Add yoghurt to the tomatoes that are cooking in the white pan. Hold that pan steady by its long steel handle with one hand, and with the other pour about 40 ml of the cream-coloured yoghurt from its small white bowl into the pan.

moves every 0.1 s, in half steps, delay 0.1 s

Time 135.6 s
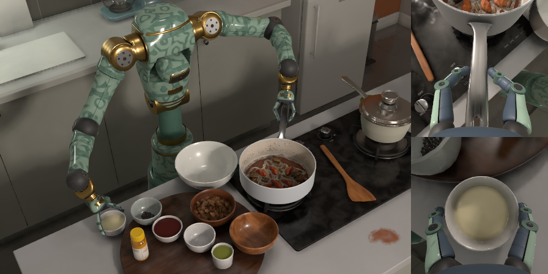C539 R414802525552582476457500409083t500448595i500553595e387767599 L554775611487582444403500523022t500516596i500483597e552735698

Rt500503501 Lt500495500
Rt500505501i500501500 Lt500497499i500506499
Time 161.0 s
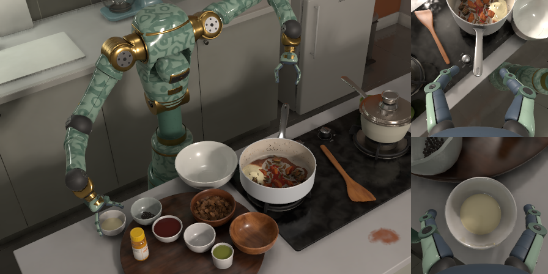C539 R414801525552582476458500409083t500440590i500559590e383763598 L558748627487582444403500523052t500532596i500469597e546700711

R494488505
R484476508i500506496
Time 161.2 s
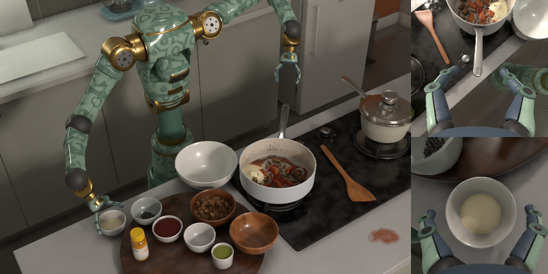C539 R414801526552582476458500409083t500439589i500560590e382763598 L558748627487582444403500523052t500532596i500469597e546700711

R476460512
R468444516
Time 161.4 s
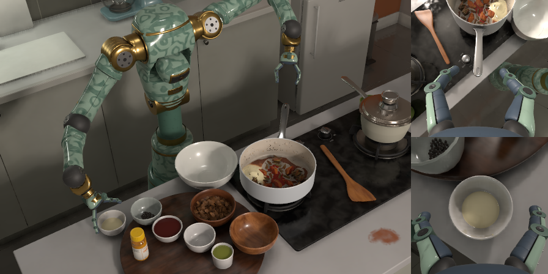C539 R412797526552582476458500409083t500434585i500565587e381762599 L558748627487582444403500523052t500532596i500469597e546700711

R460428520
R457418521
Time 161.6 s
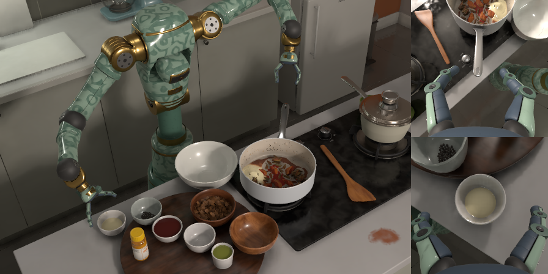C539 R408791528552582476458500409083t500434585i500565586e377760601 L558748627487582444403500523052t500532596i500469597e546700711

R462422517
R472436514
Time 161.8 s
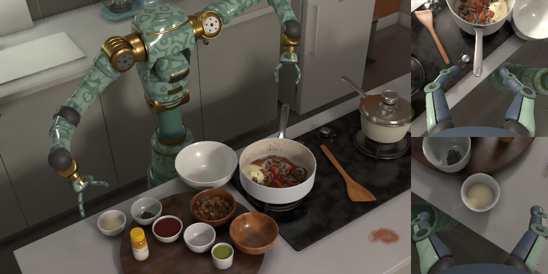C539 R404784530552582476458500409083t500434585i500565586e373757602 L558748627487582444403500523052t500532596i500469597e546700711

R480456510
R487474508
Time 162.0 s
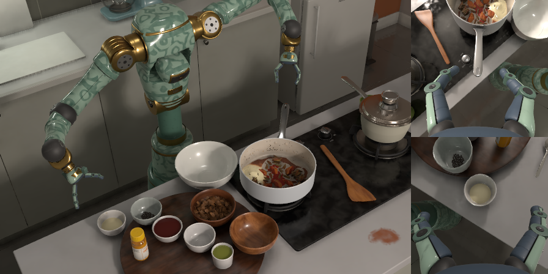C539 R401775531552582476458500409083t500434585i500565586e370754603 L558748627487582444403500523052t500532596i500469597e546700711

hold
hold
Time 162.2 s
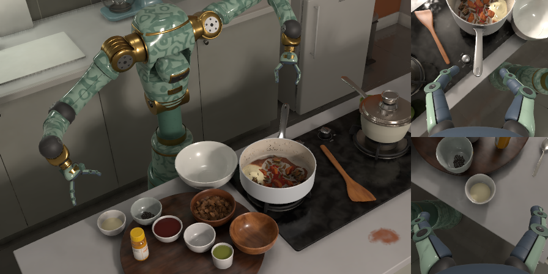C539 R400773532552582476458500409083t500434585i500565586e370753603 L558748627487582444403500523052t500532596i500469597e546700711

hold
hold
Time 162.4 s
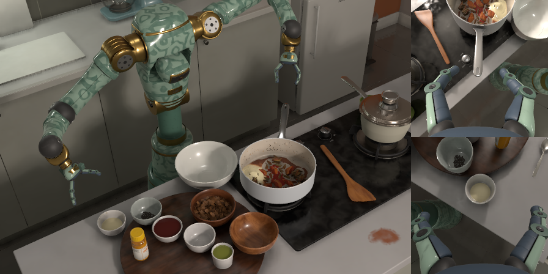C539 R400773532552582476458500409083t500434585i500565586e369753603 L558748627487582444403500523052t500532596i500469597e546700711

hold
hold
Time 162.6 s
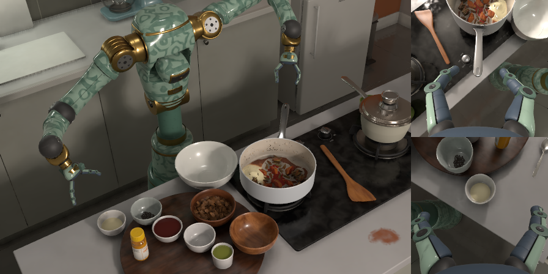C539 R400774532552582476458500409083t500434585i500565586e369753603 L558748627487582444403500523052t500532596i500469597e546700711

hold
hold
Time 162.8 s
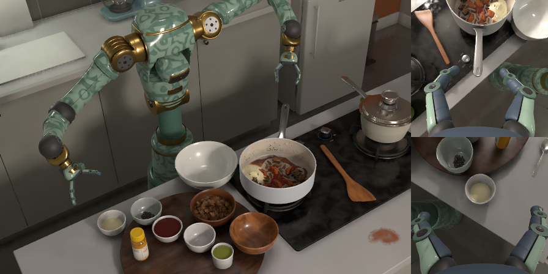C539 R400774532552582476458500409083t500434585i500565586e369753603 L558748627487582444403500523052t500532596i500469597e546700711

hold
hold
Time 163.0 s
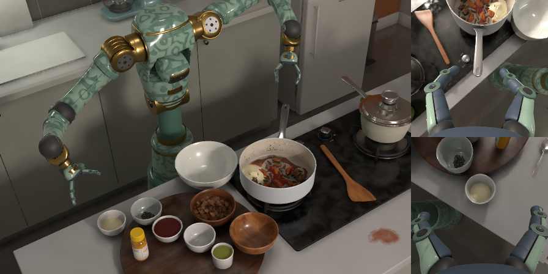C539 R400774532552582476458500409083t500434585i500565586e369753603 L558748627487582444403500523052t500532596i500469597e546700711

hold
hold
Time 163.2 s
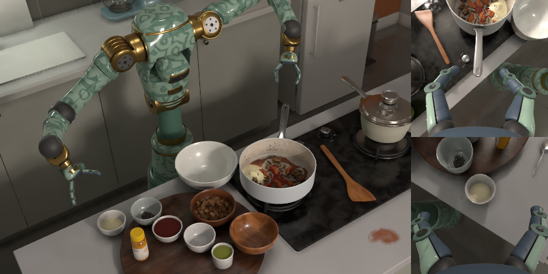C539 R400774532552582476458500409083t500434585i500565586e369753603 L558748627487582444403500523052t500532596i500469597e546700711

hold
hold
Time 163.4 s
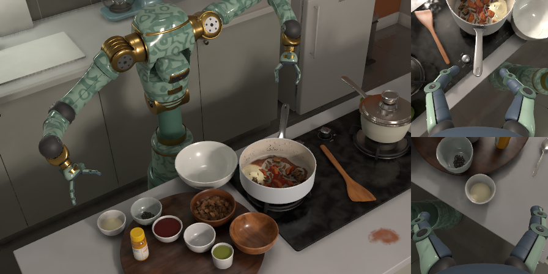C539 R400774532552582476458500409083t500434585i500565586e369753603 L558748627487582444403500523052t500532596i500469597e546700711

hold
hold
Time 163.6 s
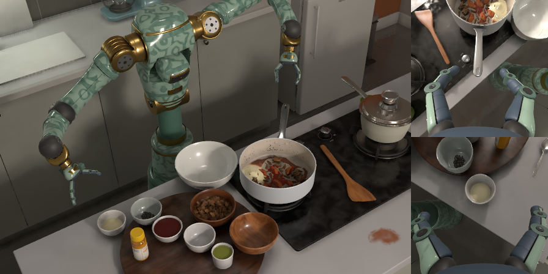C539 R400774532552582476458500409083t500434585i500565586e369753603 L558748627487582444403500523052t500532596i500469597e546700711

done
